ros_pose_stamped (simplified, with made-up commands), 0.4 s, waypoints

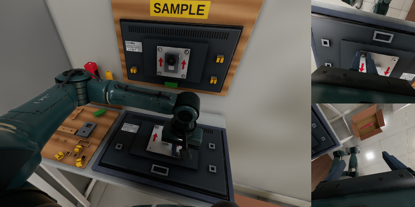R 305 -325 317, 0 0 -100, 0 -100 0, 110. L 381 73 77, -1 0 -100, -11 99 0, 17. Base. Head 24 41. Camera 106 34 532, 69 31 -66, 41 -91 0
right_pose: {position: {x: 0.3049, y: -0.3250, z: 0.3167}, orientation: {x: 1.000, y: 0.000, z: -0.002, w: 0.002}}
right_gripper: {position: 0.1100}
left_pose: {position: {x: 0.3808, y: 0.0726, z: 0.0769}, orientation: {x: 0.057, y: -0.998, z: 0.001, w: 0.003}}
left_gripper: {position: 0.0167}
base: {forward: 0.0000, left: 0.0000, turn_left: 0.000}
head: {pan: 0.419, tilt: 0.720}

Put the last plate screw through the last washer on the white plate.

right_pose: {position: {x: 0.3051, y: -0.3247, z: 0.3169}, orientation: {x: 1.000, y: 0.000, z: -0.001, w: 0.002}}
left_pose: {position: {x: 0.3804, y: 0.0734, z: 0.0879}, orientation: {x: 0.058, y: -0.998, z: 0.002, w: 0.003}}
